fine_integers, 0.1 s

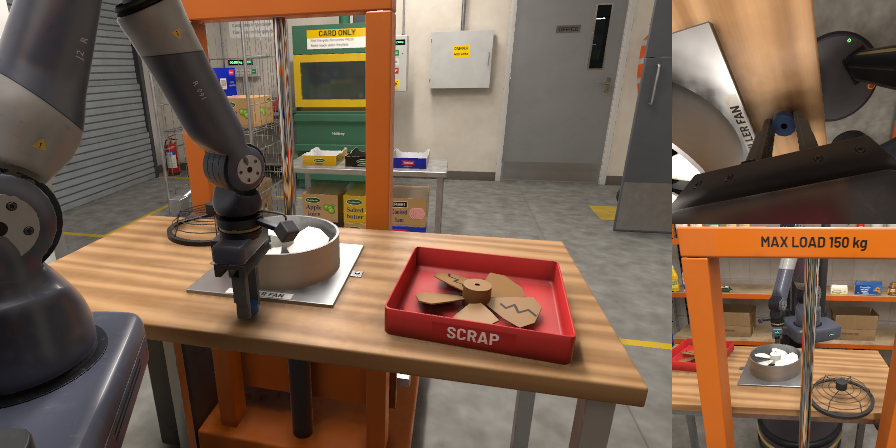R 222 -245 20, 0 -1 -100, -93 38 0, 30. Base. Camera -437 -262 373, 93 -18 -33, -20 -98 -2
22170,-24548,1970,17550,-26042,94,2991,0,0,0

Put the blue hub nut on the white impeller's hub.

22483,-24601,5567,17889,-25811,108,0,-2,-8,-3
